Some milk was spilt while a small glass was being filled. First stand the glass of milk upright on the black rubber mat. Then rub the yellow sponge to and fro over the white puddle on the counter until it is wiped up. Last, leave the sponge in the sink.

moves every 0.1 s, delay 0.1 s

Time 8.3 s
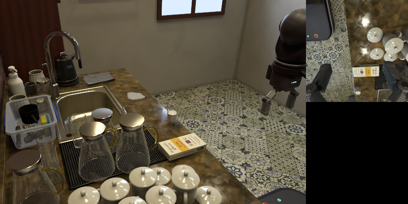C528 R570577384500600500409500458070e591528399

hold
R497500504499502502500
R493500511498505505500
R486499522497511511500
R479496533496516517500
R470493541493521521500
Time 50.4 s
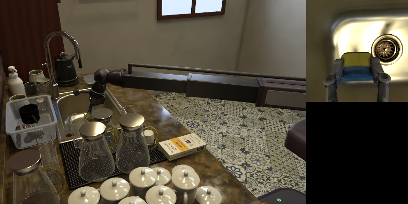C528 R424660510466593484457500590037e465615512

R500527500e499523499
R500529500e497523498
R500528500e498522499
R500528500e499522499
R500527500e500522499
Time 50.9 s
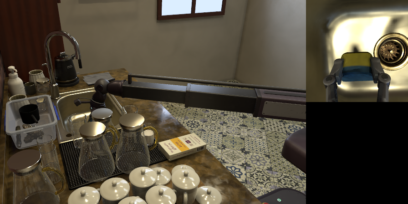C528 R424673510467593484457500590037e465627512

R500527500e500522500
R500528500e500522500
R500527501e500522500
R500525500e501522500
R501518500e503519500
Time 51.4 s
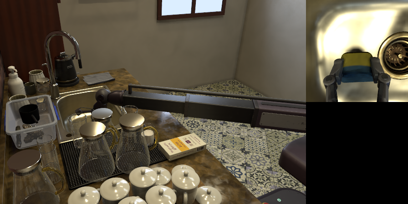C528 R424685510467593484457500590037e465640512

R501510500e502510500
R500502501
hold
hold
hold
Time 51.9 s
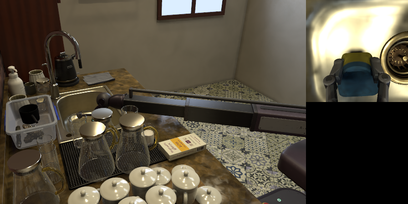C528 R424687510466593484457500590037e465642512

hold
hold
hold
hold
hold
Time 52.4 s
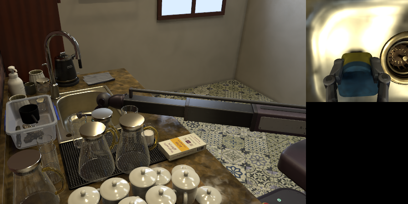C528 R424687510466593484457500590037e465642512

hold
R500500500500500500533
hold
hold
hold
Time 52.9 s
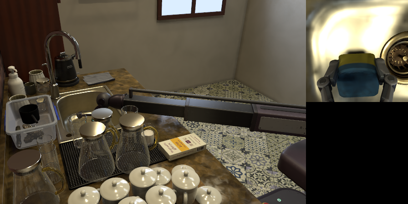C528 R424688510466593484457500590059e465642512

hold
hold
hold
hold
R500499500
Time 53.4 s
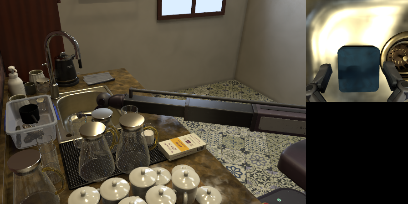C528 R424687510466593484457500590070e465642512

R500495500e500495499
R500489500e500489499
R500482500e500483499
R500477500e501479500
R500472500e503478500
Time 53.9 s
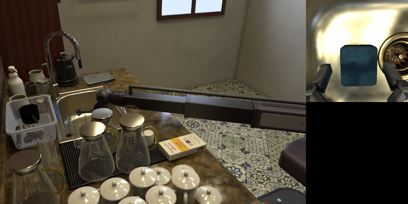C528 R424681510466593484457500590070e465635512

R500471500e503478501
R500471500e502478500
R500473500e501478500
R500472500e501478500
R500473500e500478500
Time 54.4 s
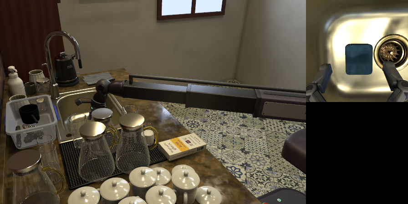C528 R424668510465592483457500590070e466623512

R500473500e501478500
R500472500e501478500
R500473500e501478500
R500472501e501478500
R500475500e500478499
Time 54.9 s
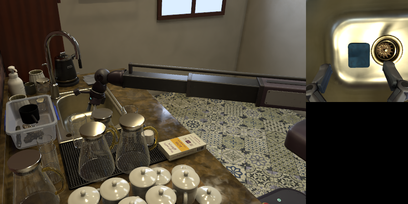C528 R424655510465592483457500590070e466610512

R500480500e498479498
R500488500e499487498
hold
hold
hold
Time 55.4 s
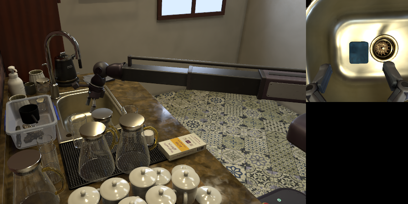C528 R424650510466593484457500590070e465605512

hold
hold
hold
hold
hold
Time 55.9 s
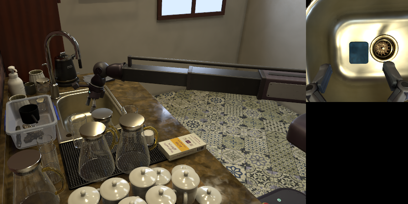C528 R424650510466593484457500590070e465605512

hold
hold
hold
hold
hold
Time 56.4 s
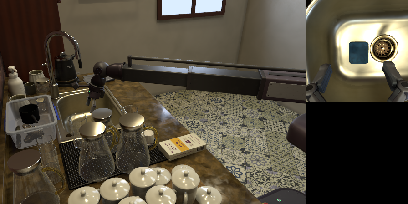C528 R424650510466593484457500590070e465605512

hold
hold
hold
hold
hold
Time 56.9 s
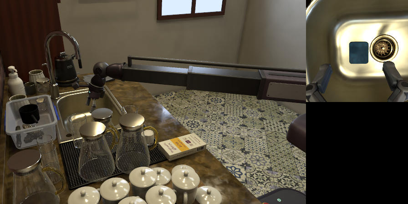C528 R424650510466593484457500590070e465605512

done
